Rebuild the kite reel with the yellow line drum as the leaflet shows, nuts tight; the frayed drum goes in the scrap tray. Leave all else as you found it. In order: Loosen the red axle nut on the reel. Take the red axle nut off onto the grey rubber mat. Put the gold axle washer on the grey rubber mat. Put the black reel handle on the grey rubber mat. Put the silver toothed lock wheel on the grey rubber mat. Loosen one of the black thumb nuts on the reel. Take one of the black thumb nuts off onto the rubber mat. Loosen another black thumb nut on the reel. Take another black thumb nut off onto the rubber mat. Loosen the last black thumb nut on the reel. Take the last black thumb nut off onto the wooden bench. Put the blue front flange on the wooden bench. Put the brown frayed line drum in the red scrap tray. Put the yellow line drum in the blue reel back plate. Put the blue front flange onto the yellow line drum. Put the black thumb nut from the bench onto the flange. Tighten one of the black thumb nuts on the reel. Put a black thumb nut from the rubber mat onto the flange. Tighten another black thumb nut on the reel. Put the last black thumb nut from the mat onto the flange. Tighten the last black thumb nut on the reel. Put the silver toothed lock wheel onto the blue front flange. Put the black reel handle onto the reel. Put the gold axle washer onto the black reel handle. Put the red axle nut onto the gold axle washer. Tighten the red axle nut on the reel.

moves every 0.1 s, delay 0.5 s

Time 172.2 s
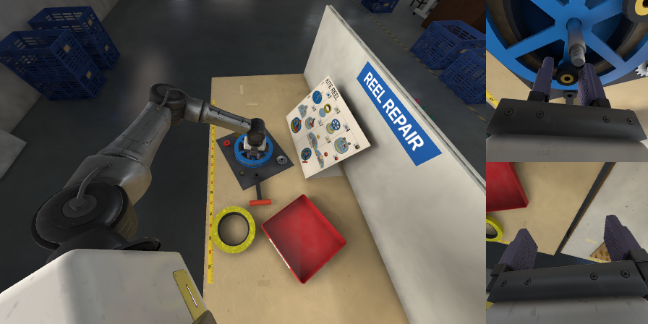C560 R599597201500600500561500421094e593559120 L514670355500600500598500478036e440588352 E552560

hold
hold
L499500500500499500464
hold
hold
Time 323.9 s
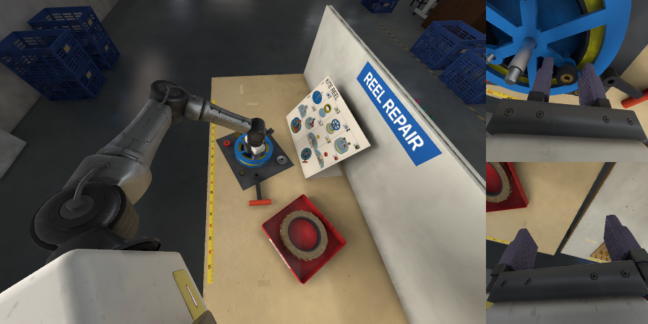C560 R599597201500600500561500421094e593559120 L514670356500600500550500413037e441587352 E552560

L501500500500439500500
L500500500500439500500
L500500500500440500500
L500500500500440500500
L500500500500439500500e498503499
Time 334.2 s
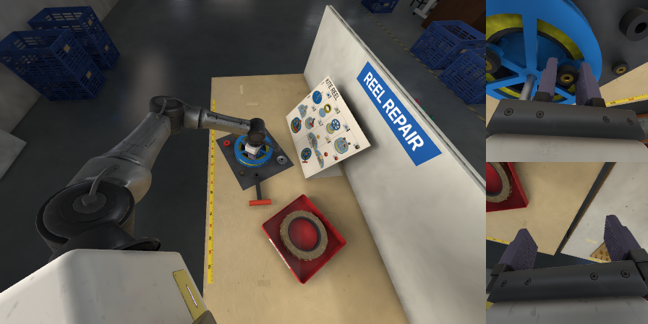C560 R599597201500600500561500421094e593559120 L514670356500600500450500413027e437597349 E552560

L500500501500550500500
L500500501500556500500
L500500501500557500500
L500500501500557500500e502493502
L500500501500557500500
L500500501500557500500
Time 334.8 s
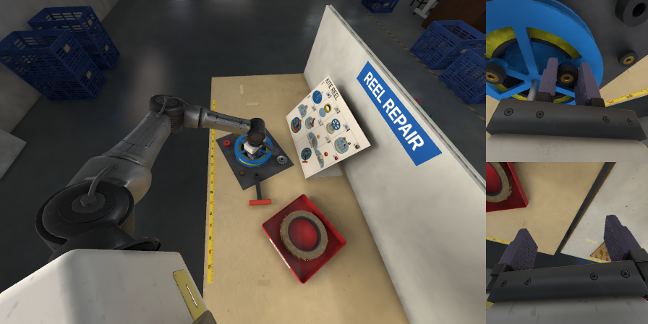C560 R599597200500600500561500421094e593559120 L514670356500600500426500433026e437596349 E552560

L500500501500558500500
L500500501500558500500e501496501
L501500501500557500500
L501500501500557500500
L501500501500557500500e504493502
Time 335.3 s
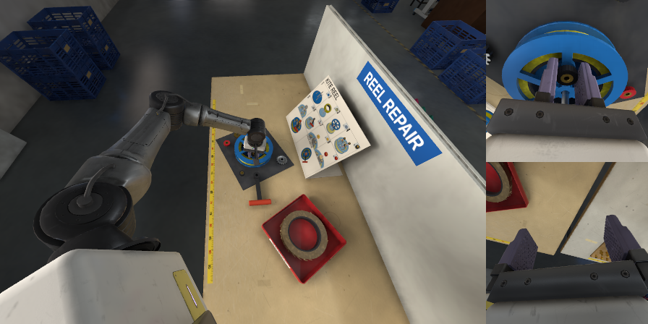C560 R599597201500600500561500421094e593559120 L514670356500600500407500537026e438593350 E552560

L501500500500557500500
L501500500500557500500
L501500500499557500500
L501500500499557500500
L501500500500557500500e502496501
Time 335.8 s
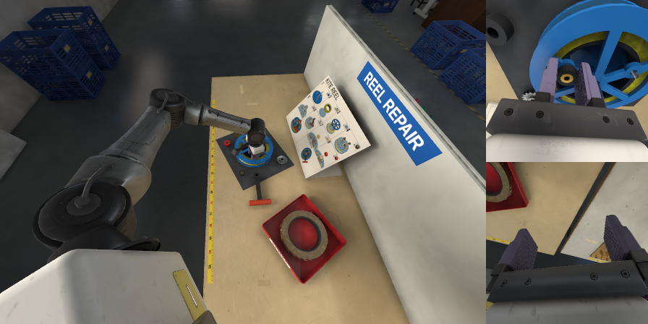C560 R599597201500600500561500421094e593559120 L514670356500600500485500599026e439591351 E552560

L501500500500557500500
L501500500500557500500
L500500500500557500500e502496501
L500500500500557500500
L500500500500557501500
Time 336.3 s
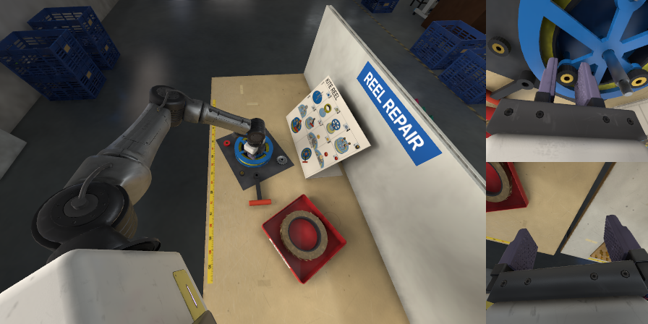C560 R599597201500600500561500421094e593559120 L514670356500600500570500572026e440590351 E552560

L500500500500557501500e503495501
L500500500500545500500
L500500500500523500500
hold
hold
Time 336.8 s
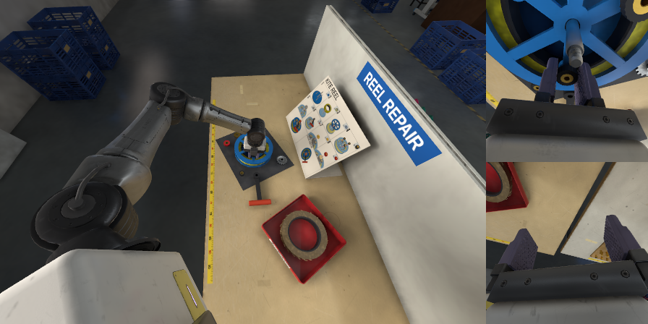C560 R599597201500600500561500421094e593559120 L514670356500600500595500468026e441588352 E552560

L500500500500500500510
hold
hold
hold
hold
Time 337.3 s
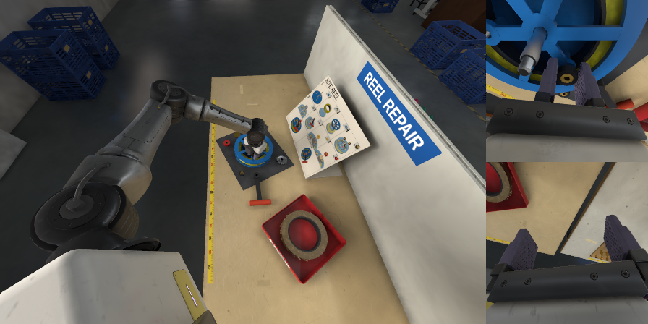C560 R599597201500600500561500421094e593559120 L514670356500600500574500432026e441587352 E552560

hold
L500500500500496501500
L500500500500477501500
L500500500500457500500
L499500500500446500500
L499500500500443500500e499500500
L500500500500442500500
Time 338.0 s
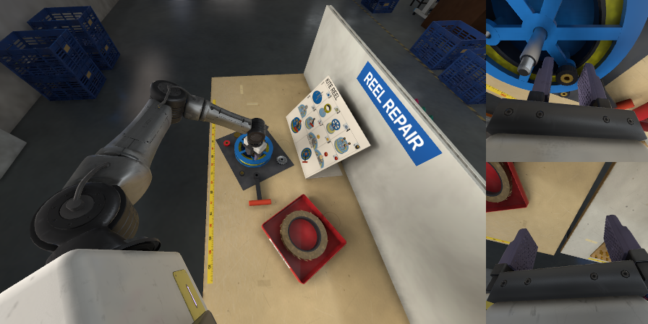C560 R599597201500600500561500421094e593559120 L514670356500600500574500433036e441587352 E552560

L501500500501443500500
L500500500500443500500
L500500499500443500500
L500500500500443500500
L500500500500443500500e501501500
